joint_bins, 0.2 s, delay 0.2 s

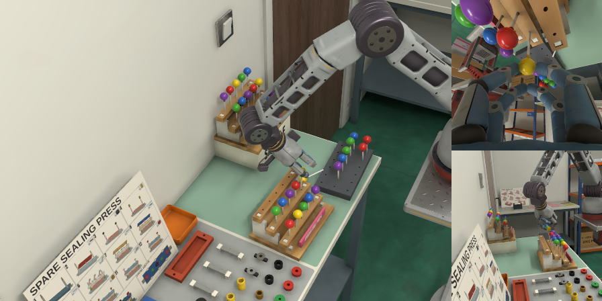R joints -37 41 96 -8 78 73, 637 241 165, -38 -45 -81, 83 -55 -8, 21, tips 18 -17 147, 18 20 147, -18 6 146, -18 -6 146. Torso joints 463. Base. Camera 158 1352 1350, 41 -61 -68, -86 -51 -7

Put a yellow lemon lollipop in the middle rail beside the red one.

128 128 129 128 127 128 12 128 128 128 128 128 128 128 128 128 128 128 128 128 128 128 128
